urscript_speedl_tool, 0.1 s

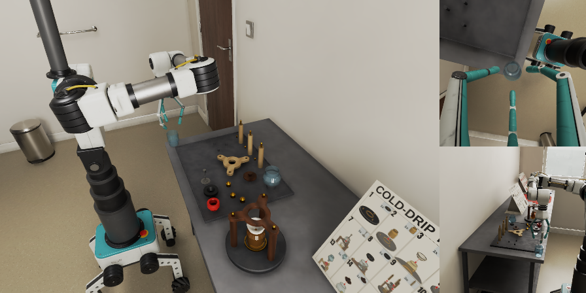R -268 607 1089, 0 100 -1, -100 0 -10, 70, tips 0 -41 200, 36 21 200, -36 21 200. Base. Camera 1497, -3 57 82, 100 5 0

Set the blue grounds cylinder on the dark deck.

speedl(in_tool([-0.003, -0.003, 0.064, 0.00, 0.00, 0.00]), a=5)
rq_move(152)
set_thumb([0.000, 0.000, 0.000])
set_index([0.000, 0.000, 0.000])
set_middle([0.000, 0.000, 0.000])
set_base([0.000, 0.000, 0.00])
